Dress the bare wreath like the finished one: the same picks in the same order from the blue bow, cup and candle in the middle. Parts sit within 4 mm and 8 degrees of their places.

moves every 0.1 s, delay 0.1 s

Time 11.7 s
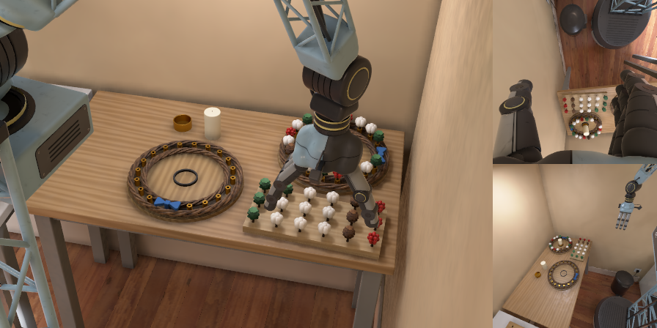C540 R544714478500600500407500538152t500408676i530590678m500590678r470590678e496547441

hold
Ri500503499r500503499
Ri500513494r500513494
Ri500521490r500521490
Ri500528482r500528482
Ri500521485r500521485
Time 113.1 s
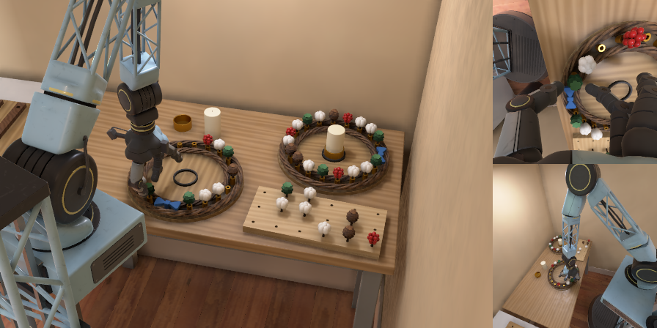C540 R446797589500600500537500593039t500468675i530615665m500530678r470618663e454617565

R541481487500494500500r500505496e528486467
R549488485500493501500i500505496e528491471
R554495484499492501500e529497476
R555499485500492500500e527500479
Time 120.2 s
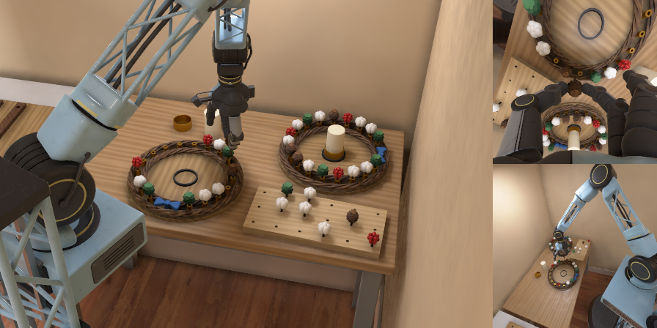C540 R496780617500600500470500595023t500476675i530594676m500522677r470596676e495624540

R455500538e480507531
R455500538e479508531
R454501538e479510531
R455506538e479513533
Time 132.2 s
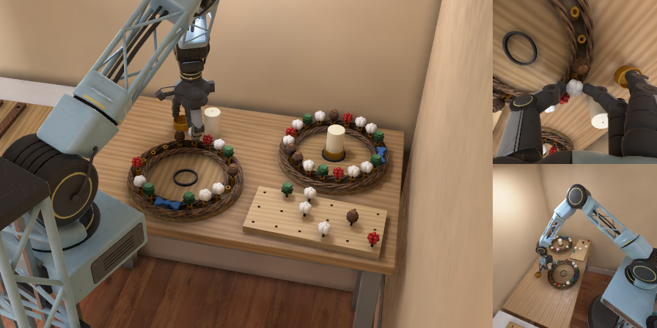C540 R471799648500600500469500595027t500473675i530598676m500524677r470595676e483644572

R500506500
Rt500499500
Rm500500499
R500499500t500495500m500504500
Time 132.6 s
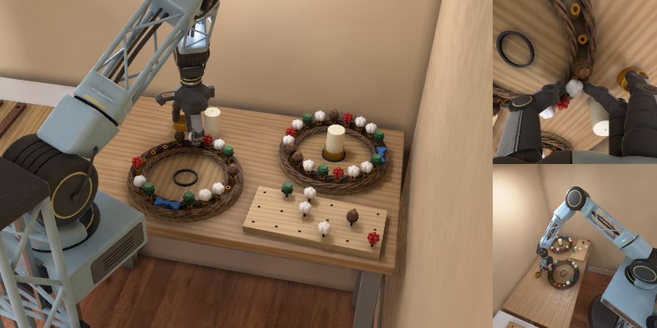C540 R471803648500600500469500595031t500471675i530598676m500526678r470595676e483647573

R500497499
R502489498500499500500i500502499m500504500r500502499
R506481496500497500500i500514492m500503500r500515492
R515475490500492500500i500517490r500517491e512485480
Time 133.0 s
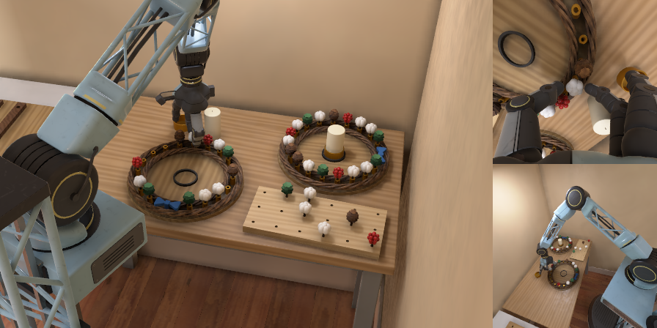C540 R471801648500600500469500595039t500467675i530598676m500529677r470595676e483645572

R523475482500488500500i500516490m500502501r500517490e519485473
R532480478500484500500i500512491r500515489e524488470
R535488474499482500500t500500501i500509493r500513490e526493470
R537495474500481500500i500508493r500510492e527497471
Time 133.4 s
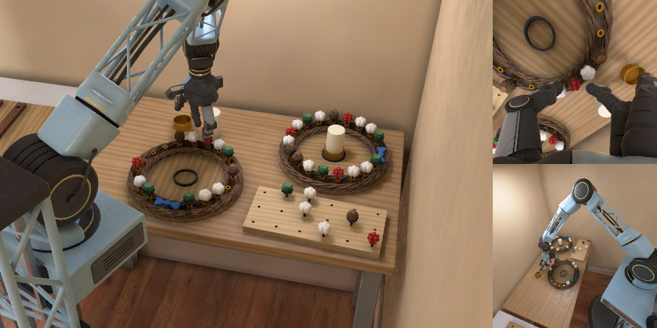C540 R479792642500600500455500589042t500466675i530616665m500532678r470614665e490639562

R537498473500481500500i500506495r500506495e527500471
R537499473500481500500i500503497
R536500474500481500500i500504496
R537501474499481500500i500503497
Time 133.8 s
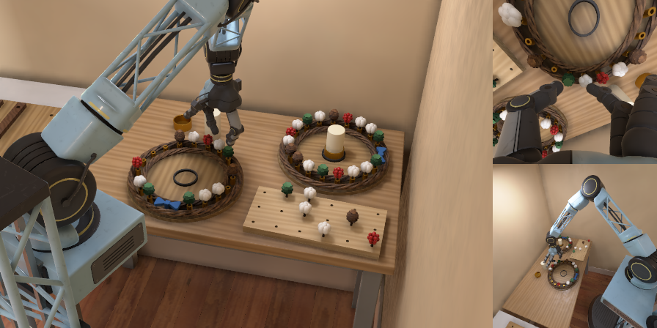C540 R494790631500600501432500573042t500466676i530622659m500532678r470624657e501638550

R537500473499481500500
R537500473500482500500i500504496
R537500473500482500500e523506467
R537500474500481500500
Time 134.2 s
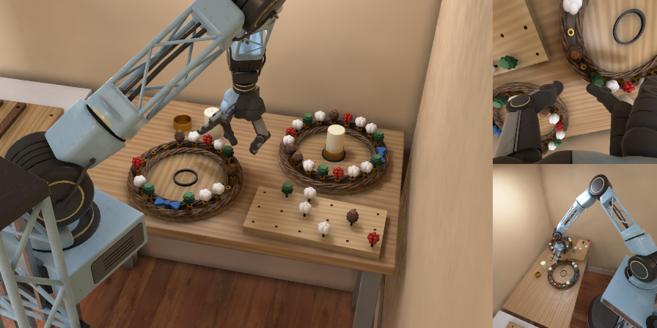C540 R509790620500600500415500552042t500466676i530622660m500532678r470624657e510639538

R537500474500481500500
R536500474500481500500
R536500474500481500500
R537500474500481500500
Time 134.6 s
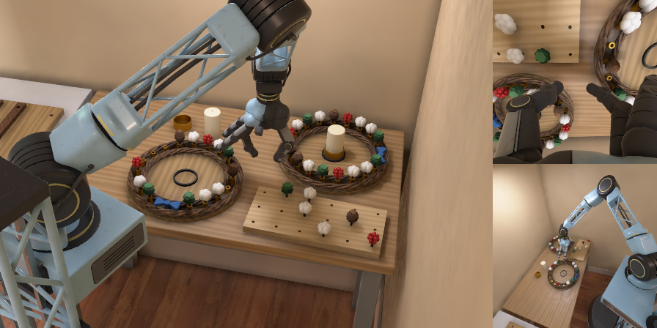C540 R524790610500600500404500528042t500466676i530622659m500532678r470624657e519642525

R537500474500481500500e517510467
R536500473500482500500e517511467
R536501474500482500500e515511469
R531501478500484500500e511510475
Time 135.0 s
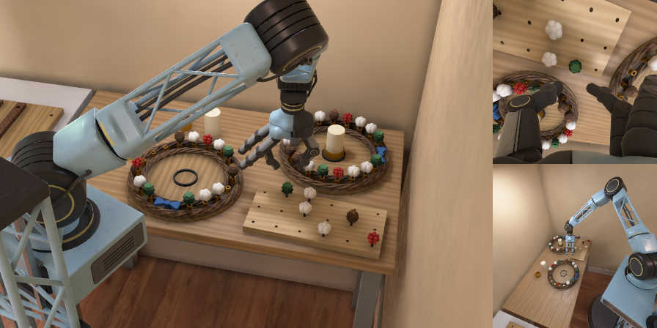C540 R539790599500600500400500501042t500466676i530622659m500532678r470624657e526646512

R525502482500487500500e508509480
R517502487500491499500e506507486
R513502491500494499500e504505491
R507502495500496500500
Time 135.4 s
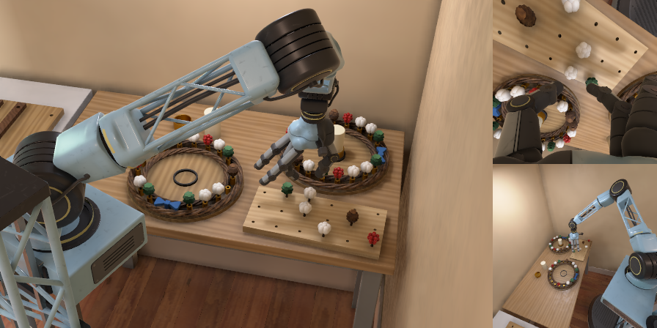C540 R550791591500600500402500482042t500466676i530622659m500532678r470624657e530650503

R504502497500498500500
hold
hold
R500500501
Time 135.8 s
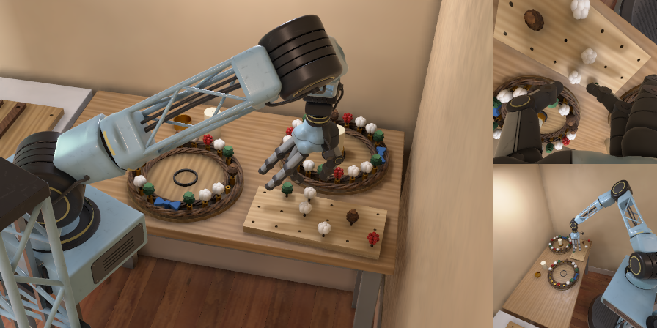C540 R552792590500600500403500478042t500466676i530622659m500532678r470624657e531651501

hold
R500502500
R499511500
R499521500
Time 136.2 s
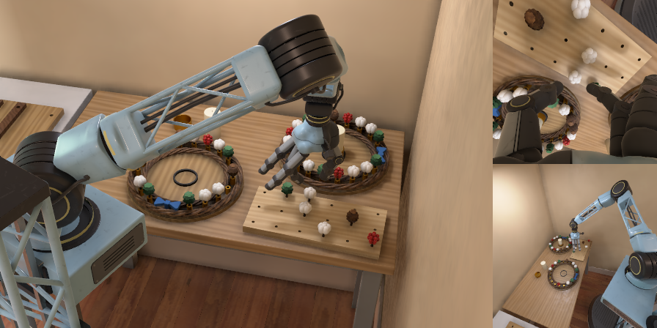C540 R552792590500600500402500478042t500466676i530622659m500532678r470624657e531651501

R500527500
R500527500
R499520500
R499512500
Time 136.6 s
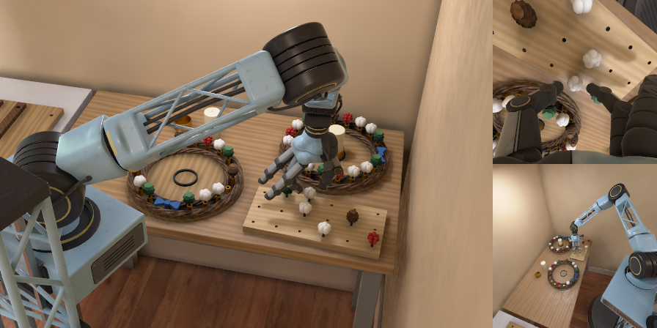C540 R552801590500600500402500478042t500466676i530622659m500532678r470624657e533657504

R500505500
hold
hold
hold
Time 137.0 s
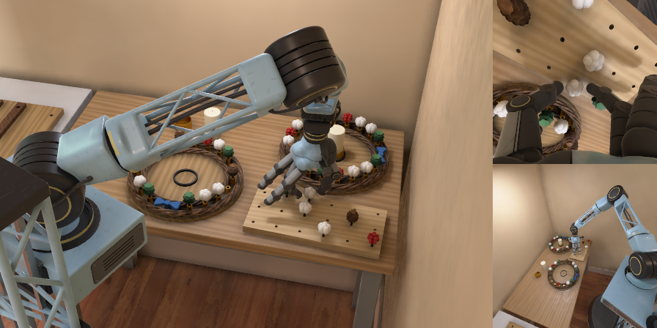C540 R552805590500600500402500478042t500466676i530622659m500532678r470624657e533659506

R500500500t500504500i500503497m500496500
R501501501t500506500m500495500
Rm500495500
Rt500506500m500495500
Rt500506500m500495500
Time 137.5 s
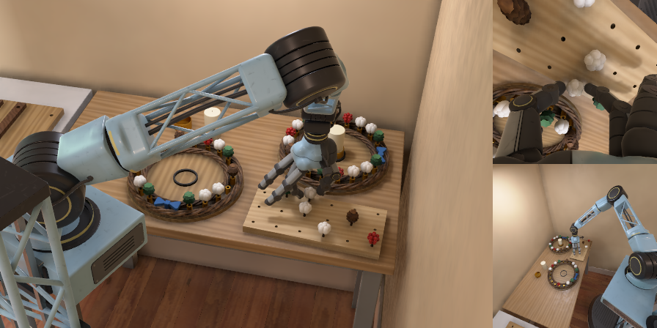C540 R552805590500600500402500478033t500471676i530621660m500528678r470624657e533659506

R500498500t500501500m500498500
R500492500t500508497i500502498m500486495r500497503
R499484500t500516493i500498501m500473489r500494505e498491494
R497473501t500523490i500494505m500465484r500493506e495485492
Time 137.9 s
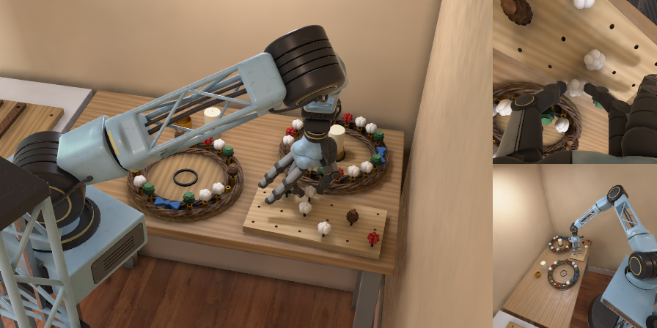C540 R553803590500600500402500478029t500473676i530620661m500526678r470623658e533658506

R492467504i500493505r500492506e492480494
R480466511i500494504m500465485r500492506e488476502
R468470519t500521492i500495503r500492506e487477511
R460480524r500492505e487482519
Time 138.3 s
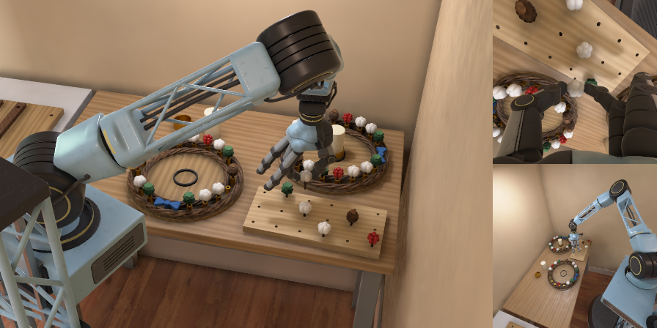C540 R547790593500600500402500478027t500475675i530608670m500525678r470614665e530650504

R456490526i500502499r500492505e488488524
R454497527r500492505e489493528
R453499527r500492505e489495529
R453500527r500492505e488496530
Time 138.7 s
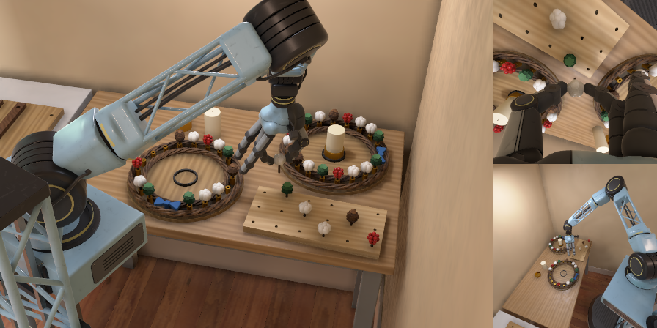C540 R529786603500600500402500478027t500475675i530606671m500525678r470605671e524644513

R454500527r500493504e487497530
R454503527e487499531
R455506526e488502532
R463510521e491505528
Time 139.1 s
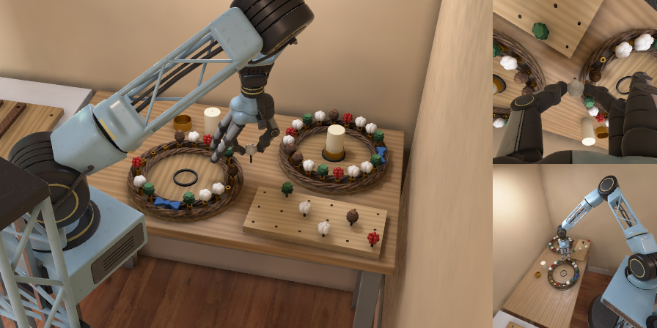C540 R510787614500600500402500478027t500475675i530608671m500525678r470598676e519643525

R473512516e494508523
R485514509
R493513504
R498510501
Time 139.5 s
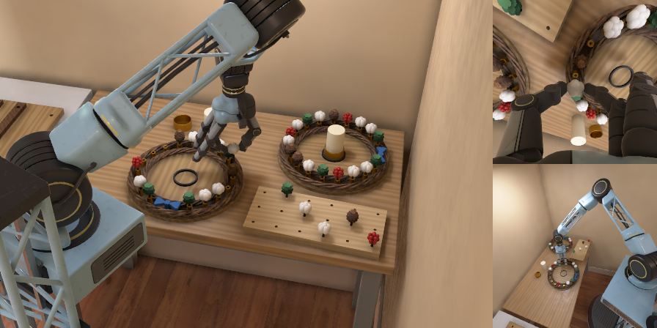C540 R500792620500600500402500478027t500475675i530608671m500525678r470597676e516645535

R499506500
hold
hold
hold
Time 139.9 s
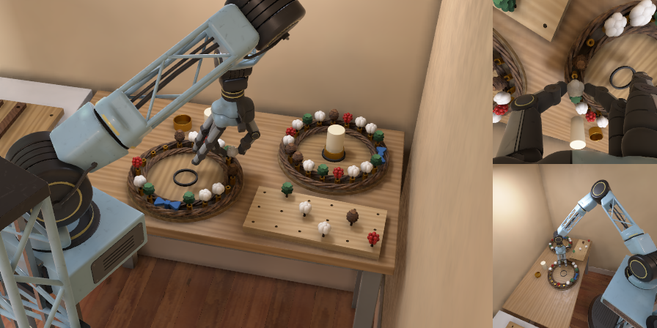C540 R500795620500600500402500478027t500475675i530608671m500525678r470597676e516647537

R501503500
R501507500
R500510500
R500509500
R500506500
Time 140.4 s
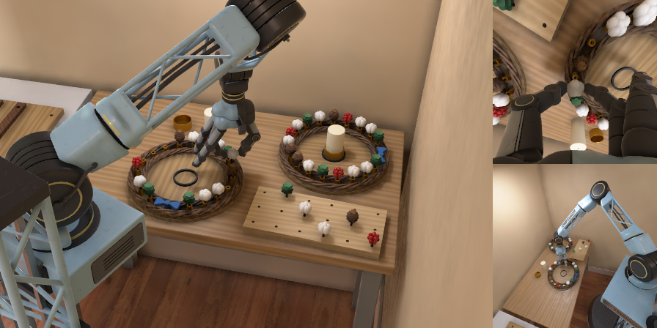C540 R500797620500600500403500478027t500475675i530608671m500525678r470597676e516649538

hold
hold
hold
R500507500t500511497m500481494
R499513499t500501500m500499500
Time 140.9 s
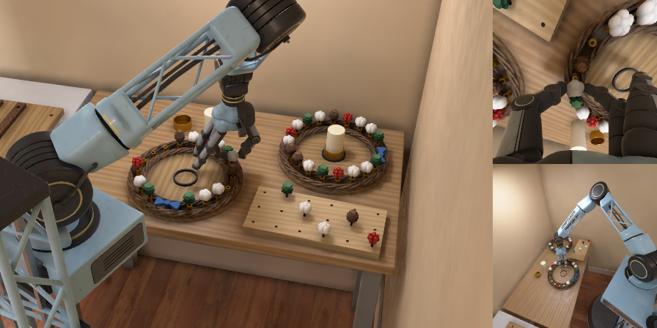C540 R500799620500600500402500478027t500475675i530608671m500525678r470597676e517650538

R499513499t500499500m500501500
R500506500
Rt500499499m500500499
hold
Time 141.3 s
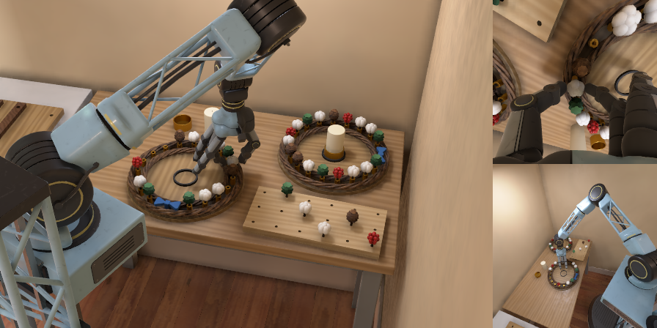C540 R500803620500600500402500478031t500473676i530608671m500528678r470597676e517652540

R500499500t500495500i500501499m500504500r500502499
R500496499t500493500i500508494m500505500r500514492
R501488498i500511492r500520487
R504480496i500511492m500502500r500520487e500488488
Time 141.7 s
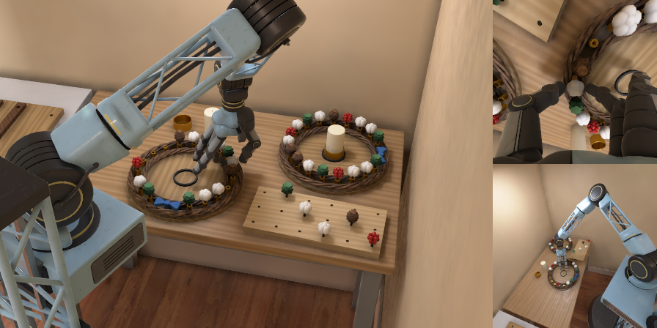C540 R500802620500600500402500478037t500470675i530607671m500530678r470600674e517652540

R511472489500502500500r500514490e502483478
R518470480500503500500t500500501i500509492m500499500r500509492e503480470
R527474471500505500500i500505495r500505495e504479464
R533483463499505500500i500506494r500503497e506484462
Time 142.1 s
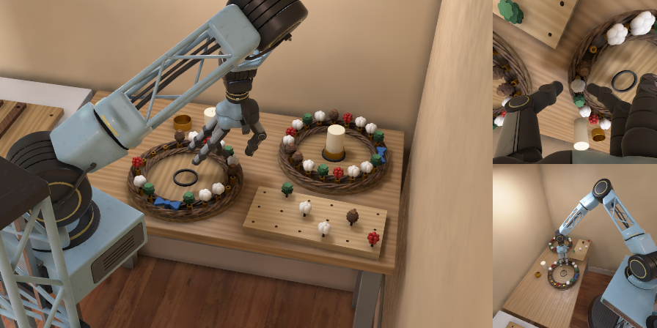C540 R504792616500600500402500480043t500466675i530618663m500533678r470621660e517645532

R537492460499506500500r500505496e509489461
R539497458500507500500
R539500458500507500500i500502499
R539500458500507500500
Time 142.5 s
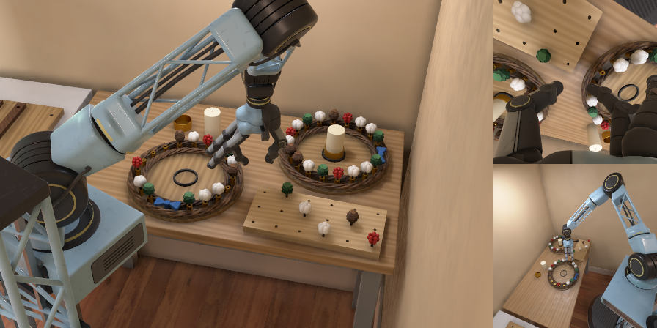C540 R519787600500600500401500488042t500466676i530624657m500532678r470623659e520639516

R538500459500506500500
R538500458499507500500e507499463
R538500458499507500500
R539500458500507500500
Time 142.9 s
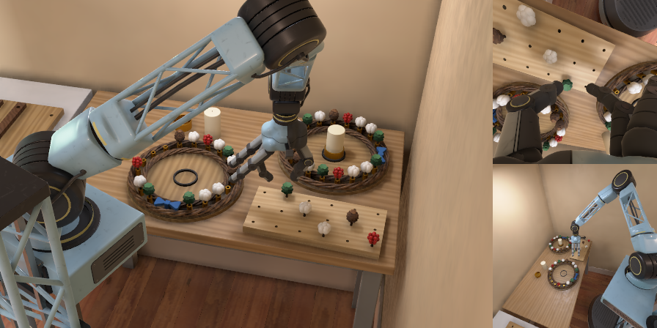C540 R534787583500600500400500497042t500466676i530625657m500532678r470625657e523637502

R539500458500506500500
R537501459500506500500
R532504465500506500500
R526506472500505500500e504507479
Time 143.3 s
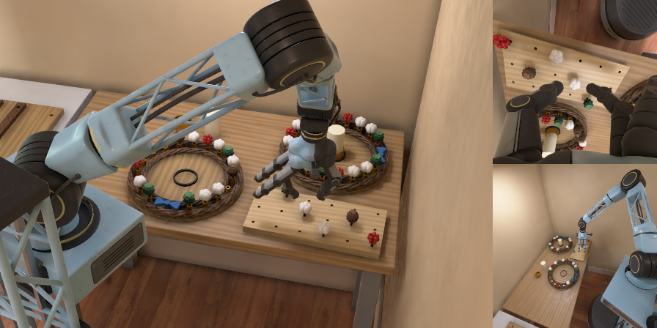C540 R550788566500600500400500507042t500466676i530625657m500532678r470625657e525638487

R518507481e504507486
R512507487499502499500e504506492
R506506493e502503498
R502504497e501502500
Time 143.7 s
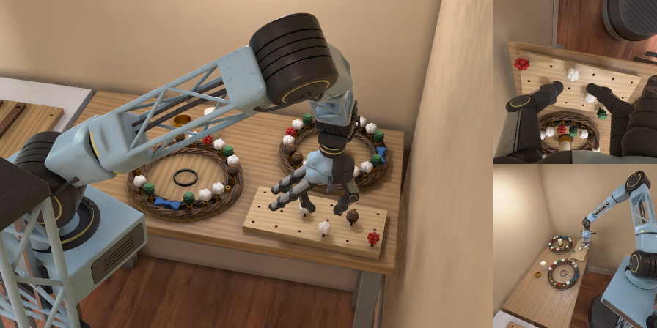C540 R558790557500600500401500512042t500466676i530625657m500532678r470625657e526641481

R501502499500500500500e500501501
hold
hold
hold
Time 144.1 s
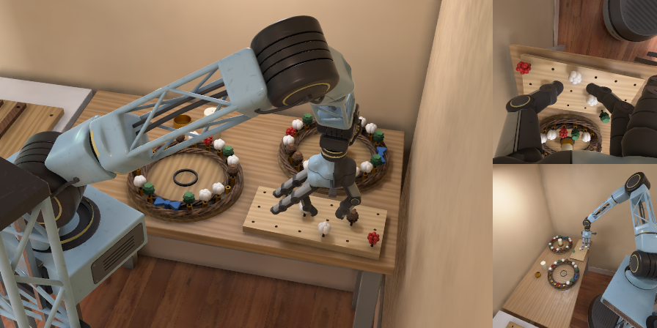C540 R559792556500600500401500512042t500466676i530625657m500532678r470625657e527641481

R499511500
R499522500
R500529501
R500527501
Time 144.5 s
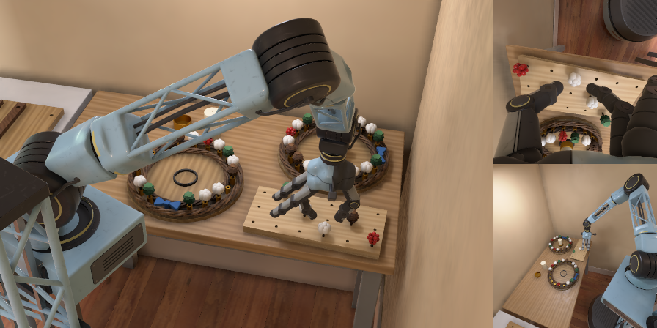C540 R559796556500600500401500512042t500466676i530625657m500532678r470625657e528644482

R499520500
R499512500
R500505500
hold
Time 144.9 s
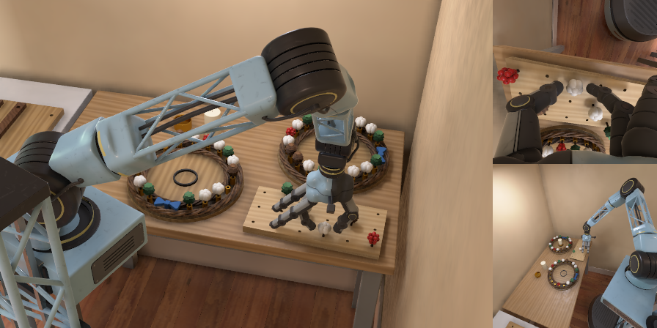C540 R559804557500600500401500512042t500466676i530625657m500532678r470625657e531649485

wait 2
R500500500t500504500m500497500
R500501500t500506500m500495500
hold
Rt500506500m500495500
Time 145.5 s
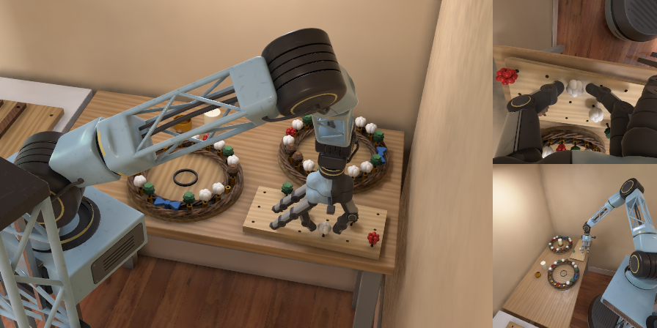C540 R559805557500600500401500512038t500469676i530625657m500530678r470625657e531649485

Rt500506500m500495500
R500498500t500506500m500495500
R500491500t500508497i500498502m500488496r500498502
R499483501t500515494i500495505m500475490r500495505e495490493
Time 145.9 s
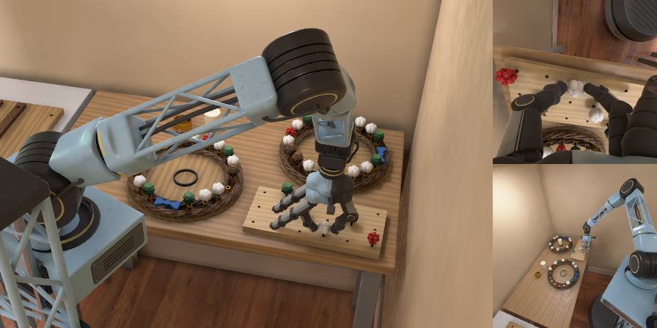C540 R559805557500600500401500512030t500474677i530625657m500527679r470625657e531649485

R494472504t500522490i500491508m500465483r500493506e491483493
R487467508i500491507m500466485r500492507e488478497
R475470518t500522491i500492506m500465485r500492506e486475508
R462478526i500492506r500492506e486478519
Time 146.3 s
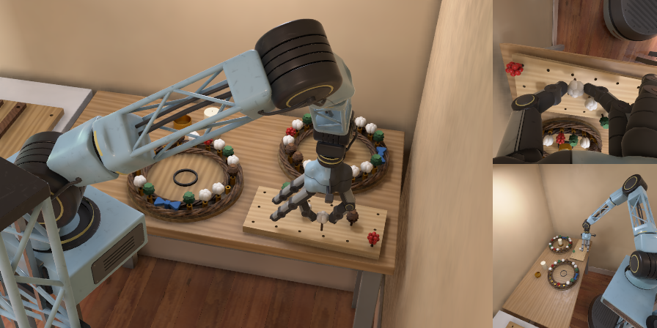C540 R557795558500600500401500512026t500476675i530617663m500525677r470619662e527643483

R454488532i500492505r500492506e488483527
R452495533i500492505r500492505e490488532
R451499533e491491534
R452500534i500493504r500497502e490493535
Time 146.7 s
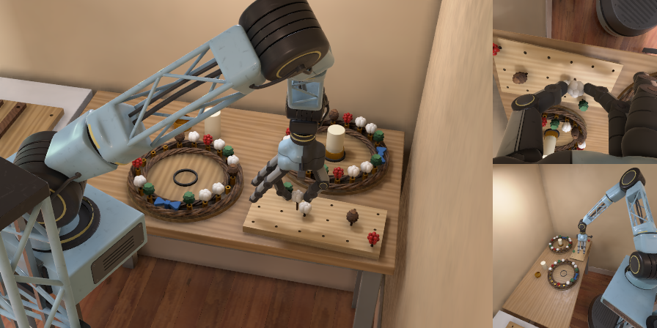C540 R540789570500600500401500512026t500476675i530607670m500525678r470610669e522635493

R452500534i500493504r500495502e489494536
R451500533e489496536
R452500533e488496536
R452500533i500497501r500495503e487498537
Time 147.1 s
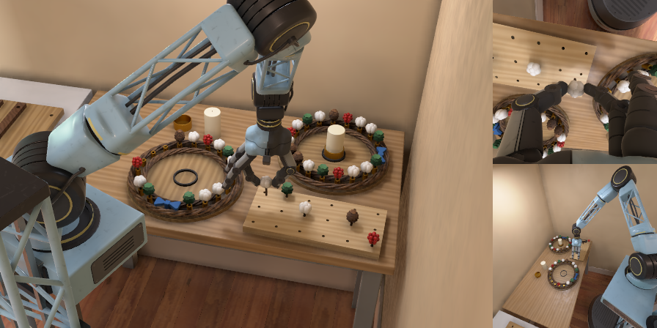C540 R520789583500600500401500512026t500476675i530600674m500525678r470602673e517632508

R452500534r500493503e486499537
R452500533e485500537
R452500533i500497501r500497501e484500537
R452499533e483501537
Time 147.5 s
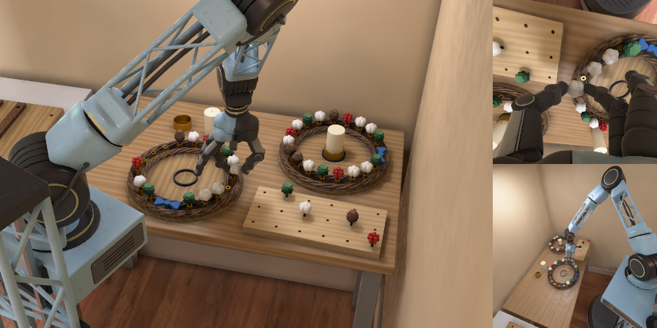C540 R500789597500600500401500512026t500476675i530597675m500525678r470595676e511631524

R451500533e483503537
R452500533500500500500e482504536
R452500533e481506536
R452499534e479506535
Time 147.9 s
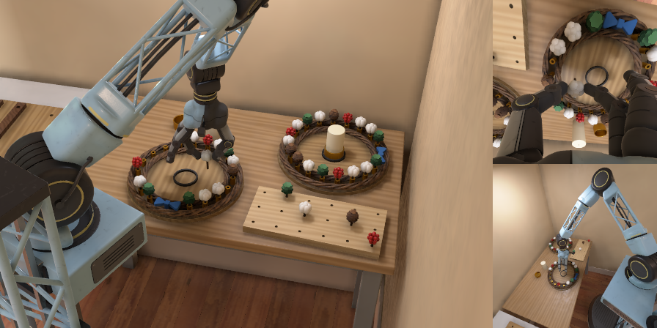C540 R481789610500600500401500512026t500476675i530595676m500525678r470595676e504632539

R452500533e478507535
R452500533e478508534
R452501533e478510534
R453502533e477511533
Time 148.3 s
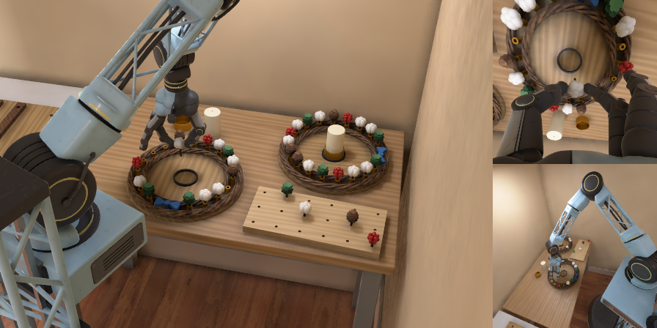C540 R461789624500600500401500512026t500476675i530595676m500525678r470595676e495635554

R460504527e479512529
R469506521e483511523
R481509513
R490511507
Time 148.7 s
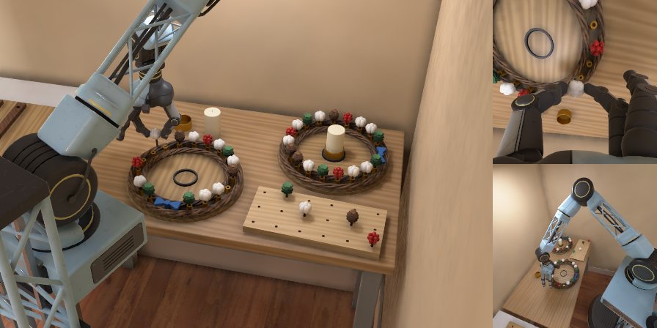C540 R444791636500600500401500512026t500476675i530595676m500525678r470595676e486640566

R497510503
R499505501
R500502500
hold
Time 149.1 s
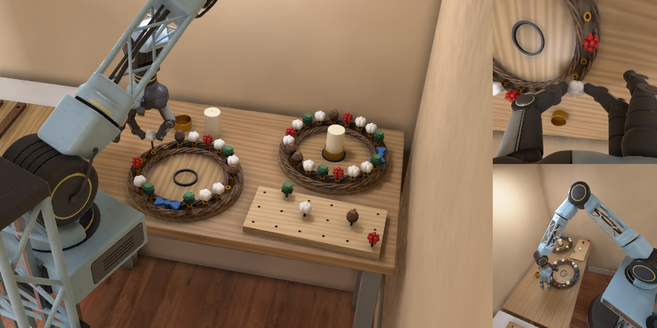C540 R442794637500600500401500512026t500476675i530595676m500525678r470595676e484643569

hold
hold
R500503499
R500507500
R500510500
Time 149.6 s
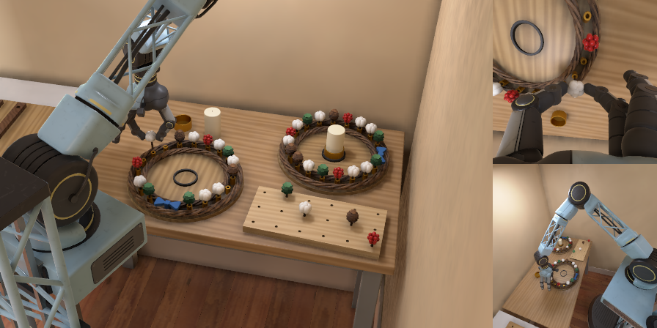C540 R441795637500600500401500512026t500476675i530595676m500525678r470595676e485643569

R501510500
R500506499
R500502500
hold
